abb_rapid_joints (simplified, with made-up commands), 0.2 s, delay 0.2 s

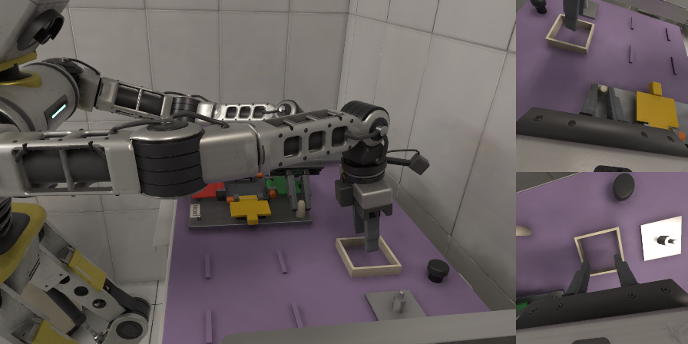R joints 96 17 -97 39 94 -82 -158, 648 -204 67, 18 0 -98, 0 -100 0, 44. L joints 70 9 -57 55 -85 72 -55, 567 -61 47, 0 -75 -67, -100 -1 1, 17. Torso joints 331. Base. Camera 378 -732 461, 13 89 -44, 99 -13 3
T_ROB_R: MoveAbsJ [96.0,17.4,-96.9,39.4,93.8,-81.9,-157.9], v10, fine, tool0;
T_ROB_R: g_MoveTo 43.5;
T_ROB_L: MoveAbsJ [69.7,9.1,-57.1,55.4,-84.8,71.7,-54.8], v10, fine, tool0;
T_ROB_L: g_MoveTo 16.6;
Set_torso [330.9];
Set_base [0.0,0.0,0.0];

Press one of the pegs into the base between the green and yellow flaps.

T_ROB_R: MoveAbsJ [92.9,15.8,-96.5,36.5,92.7,-79.4,-159.2], v100, fine, tool0;
T_ROB_L: MoveAbsJ [70.8,8.6,-57.7,55.1,-85.4,72.9,-54.3], v30, fine, tool0;
T_ROB_L: g_MoveTo 0.0;
Set_torso [330.0];
Set_base [-0.1,0.0,0.0];
